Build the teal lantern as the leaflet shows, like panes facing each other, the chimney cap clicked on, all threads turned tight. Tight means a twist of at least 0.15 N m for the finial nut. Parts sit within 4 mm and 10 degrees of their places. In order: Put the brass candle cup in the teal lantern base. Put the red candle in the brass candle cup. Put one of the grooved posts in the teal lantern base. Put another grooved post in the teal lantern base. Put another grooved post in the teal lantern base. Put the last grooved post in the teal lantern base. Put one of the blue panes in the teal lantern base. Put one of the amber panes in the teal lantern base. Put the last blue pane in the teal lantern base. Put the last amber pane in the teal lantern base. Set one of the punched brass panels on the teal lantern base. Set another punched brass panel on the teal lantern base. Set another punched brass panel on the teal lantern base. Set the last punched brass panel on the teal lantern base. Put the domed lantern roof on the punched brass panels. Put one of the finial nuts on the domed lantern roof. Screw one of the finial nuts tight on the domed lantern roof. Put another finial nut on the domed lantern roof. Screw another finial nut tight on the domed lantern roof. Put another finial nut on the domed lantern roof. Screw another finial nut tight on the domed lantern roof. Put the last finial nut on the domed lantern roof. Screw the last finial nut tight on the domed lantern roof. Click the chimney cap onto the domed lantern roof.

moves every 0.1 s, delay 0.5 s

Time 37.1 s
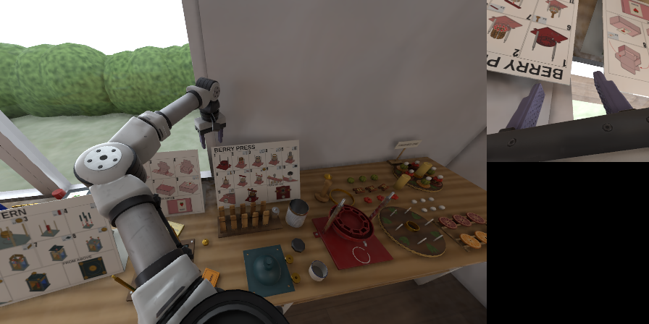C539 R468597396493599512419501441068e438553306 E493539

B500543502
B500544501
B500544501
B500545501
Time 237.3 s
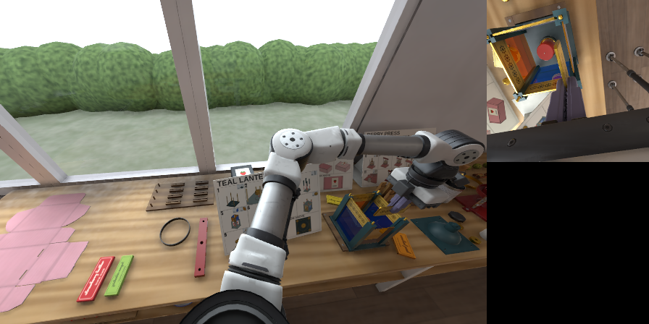C539 R622614324499600499512499401002e533558326 E493539

R500502500
R500505500
R500507500
R500506500
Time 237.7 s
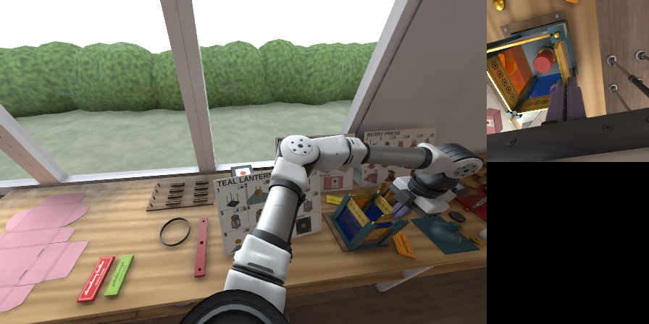C539 R623619324499600499512499401002e533560327 E493539

R500504500
hold
hold
hold
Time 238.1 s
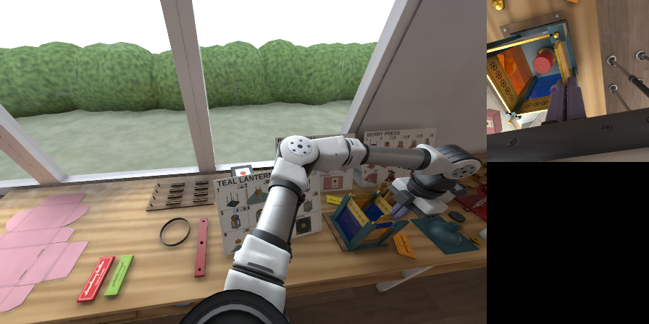C539 R623620324499600499512499401002e533561327 E493539

R500508501
R500516501
R500520501
R500518500
R500515500
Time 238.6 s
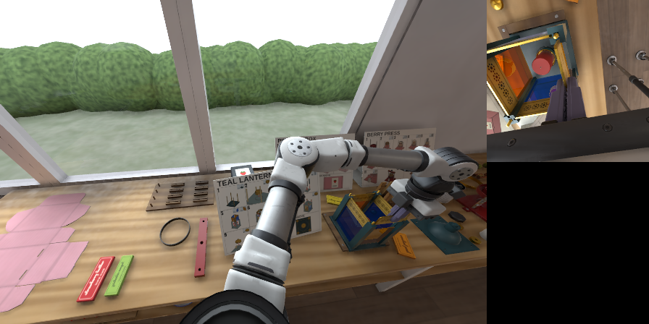C539 R623621324499600499512499401002e533561327 E493539

R500512500
R500507500
R500502500
hold
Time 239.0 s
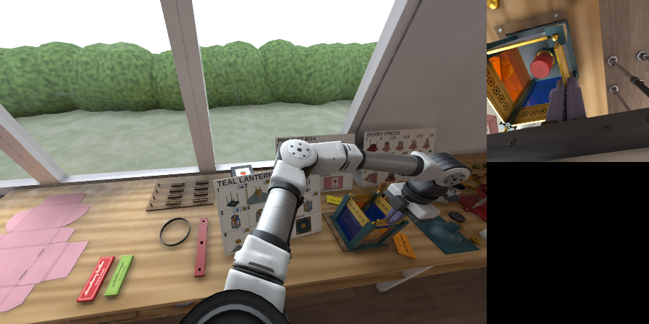C539 R623628324499600499512499401002e534565327 E493539

hold
R500501500499500500516
hold
hold
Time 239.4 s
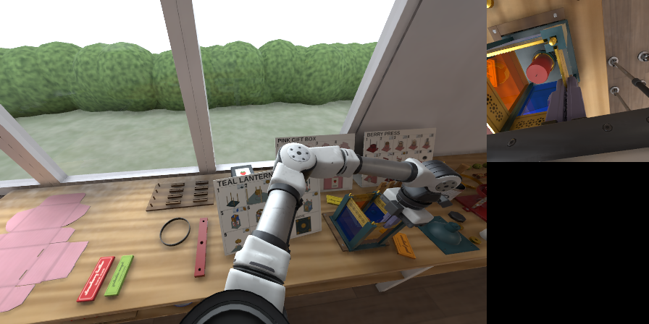C539 R623632324499600499512499401002e534566328 E493539

hold
hold
hold
hold
hold
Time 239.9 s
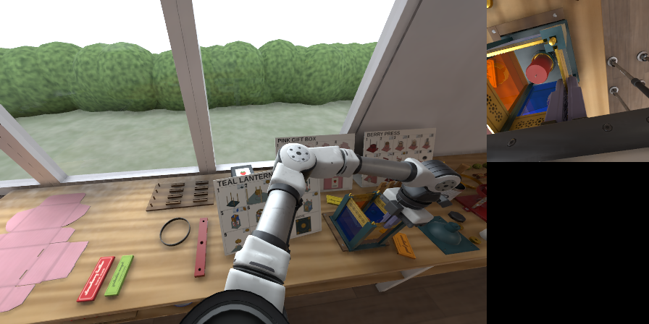C539 R623632324499600498512499401017e534566328 E493539

hold
R500489500
R501477500
R504463499
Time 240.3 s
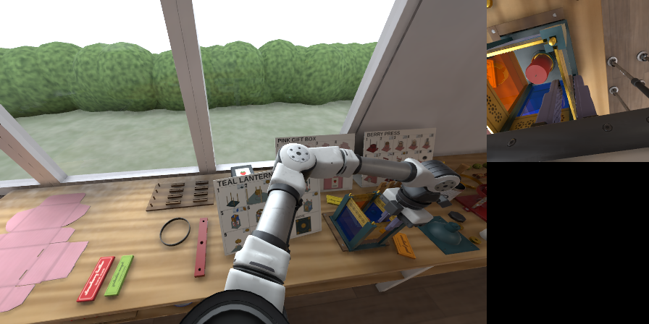C539 R623632324499600498512499401018e534566328 E493539

R509457497500500500540
R521458495500501500540
R533466493500501500540
R541479491500501501540
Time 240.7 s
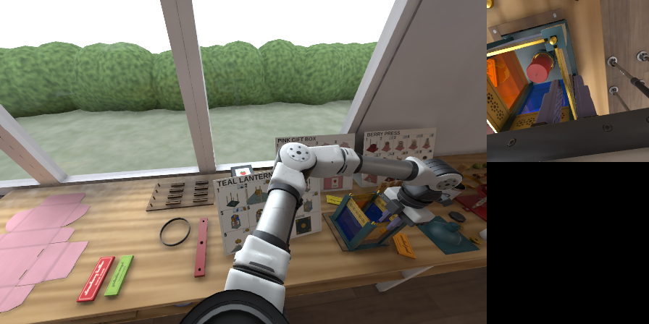C539 R623629324499600499512499401018e534566328 E493539

R543490491501501500540
R536497492501501500533
R525500495
R513501498
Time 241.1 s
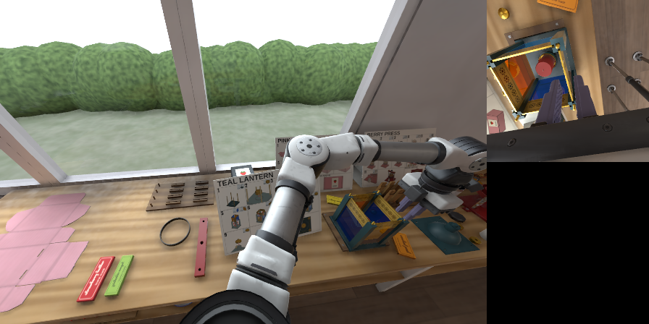C539 R629612323500600498511499401018e538558324 E493539

hold
hold
R500500500
hold
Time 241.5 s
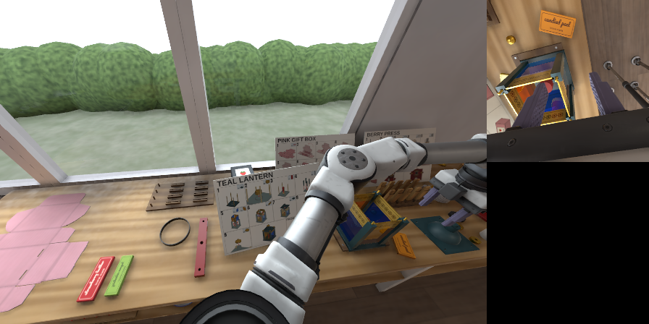C539 R645608319499600499510499401058e555558313 E493539

hold
B500499500
B500495500
B501489500
B502483500
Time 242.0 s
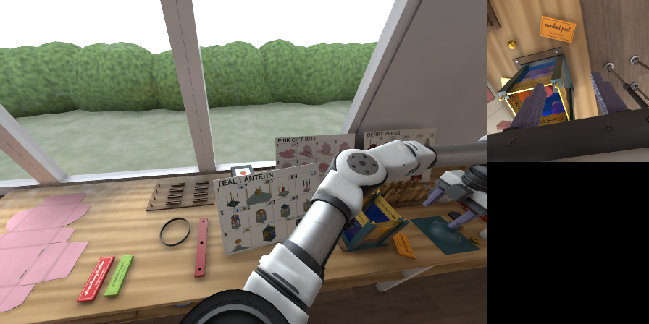C539 R647608319499600499510499401062e559559311 E493539

B503478500
B504473500
B505468500
B505464500
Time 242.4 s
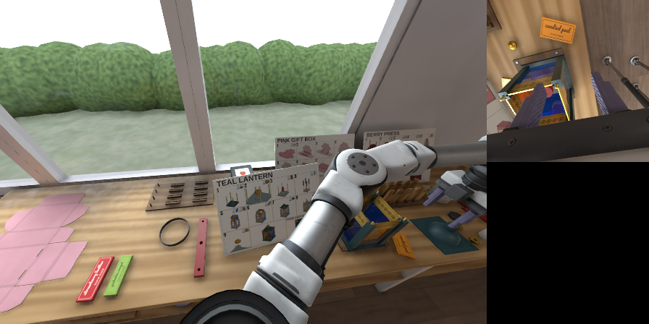C539 R647608319499600499510499401062e559559311 E493539

B505461500
B506459500
B506458501
B506457501
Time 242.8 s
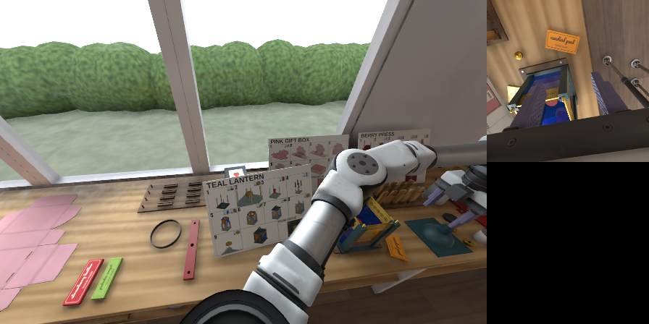C539 R647608319499600499510499401062e557559310 E493539

B506456500
B506456500
B506458500
B505460500
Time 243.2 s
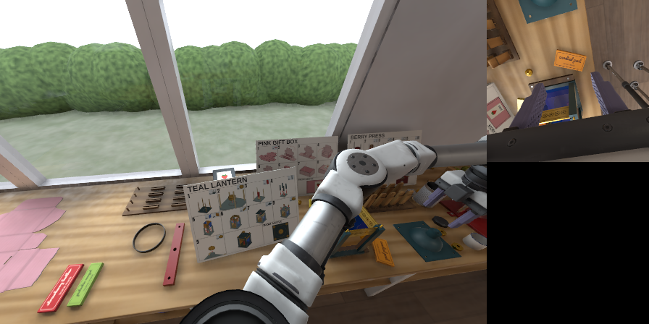C539 R647608319499600499510499401062e559559311 E493539

B505463500
B504467500
B504471500
B503476500
